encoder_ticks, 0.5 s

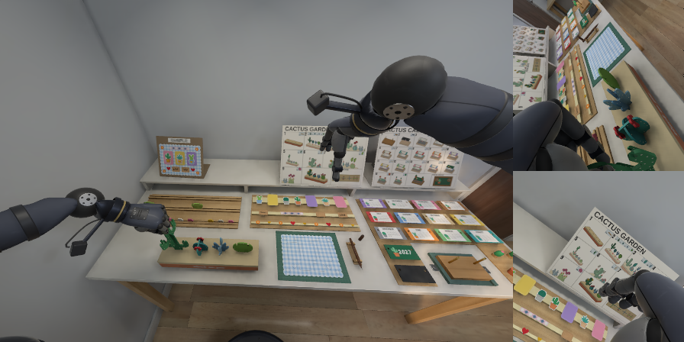R joints 100 46 -71 120 -107 98 -110, 486 -149 467, 0 0 -100, 100 0 0, 96, tips 15 -12 123, 21 106 124, 4 106 125, -13 107 122, -28 104 102. L joints 42 89 -63 113 120 -46 -83, 402 336 206, 21 -3 -98, -11 99 -5, 0, tips 16 -38 124, 17 -52 125, 7 -45 63, -10 -43 56, -22 -42 51. Torso joints 809. Base. Head 5 41. Camera 134 7 728, 75 6 -66, 8 -100 0
3185,2567,1241,3419,835,3168,802,96,15,-12,123,21,106,124,4,106,125,-13,107,122,-28,104,102,2530,3062,1327,3338,3415,1527,1100,0,16,-38,124,17,-52,125,7,-45,63,-10,-43,56,-22,-42,51,809,0,0,2048,2100,2517

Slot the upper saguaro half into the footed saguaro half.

3185,2568,1241,3419,836,3168,802,96,15,-12,123,21,106,124,4,106,125,-13,107,122,-28,104,102,2492,3028,1301,3304,3406,1571,1057,0,18,-47,121,18,-43,122,7,-44,63,-10,-43,56,-21,-42,51,809,0,0,2048,2101,2518
